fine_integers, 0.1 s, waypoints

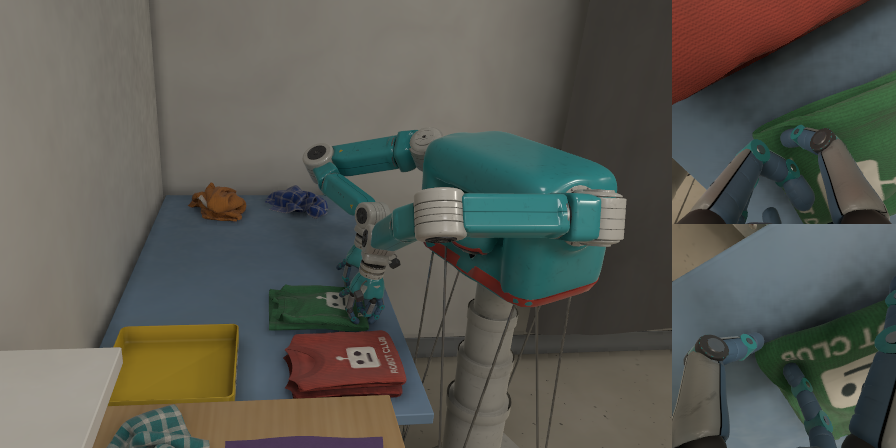R 285 -222 23, 16 -5 -99, 99 0 16, 28, tips 0 -33 123, 98 0 106, 0 8 123, -98 0 106. L 350 -81 23, 16 -5 -99, 99 -1 16, 25, tips 0 5 121, -17 0 79, 0 -33 123, -99 0 106. Base. Camera 990 984 786, -43 -82 -38, -89 45 4
28487,-22225,2285,21242,21053,1146,2784,0,-3298,12309,9787,0,10649,0,826,12340,-9803,0,10644,34958,-8123,2262,21278,20958,1167,2526,0,535,12063,-1724,0,7947,0,-3331,12318,-9863,0,10589,0,0,0

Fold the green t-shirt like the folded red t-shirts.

28578,-22259,1847,21178,21007,1110,2829,0,-3271,12304,9787,0,10640,0,821,12344,-9775,0,10636,35021,-8070,1790,21251,20921,1180,2471,0,438,11965,-1730,0,8012,0,-3345,12367,-9844,0,10584,-56,-1,4
